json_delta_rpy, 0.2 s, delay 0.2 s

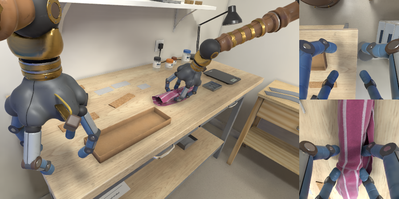R 627 -288 936, 41 0 -91, -65 71 -28, 62, tips 0 -41 179, 40 3 179, 1 41 179, -41 -1 179. L 484 332 1049, 0 0 -100, -70 72 0, 80, tips 0 50 179, 49 0 179, 0 -50 179, -50 0 179. Base. Camera 161 407 1367, 59 -63 -51, -68 -72 10

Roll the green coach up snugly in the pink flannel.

{"right": {"position": {"x": -8.4, "y": 0.2, "z": 3.2}, "rotation": {"roll": 0.1, "pitch": 3.6, "yaw": 0.0}, "grip": 0.38, "thumb": {"thumb_x": 0.0, "thumb_y": -1.7, "thumb_z": 0.0}, "index": {"index_x": 0.1, "index_y": 1.2, "index_z": 0.0}, "middle": {"middle_x": 1.4, "middle_y": 1.0, "middle_z": 0.0}, "ring": {"ring_x": -0.6, "ring_y": -1.2, "ring_z": 0.1}}}
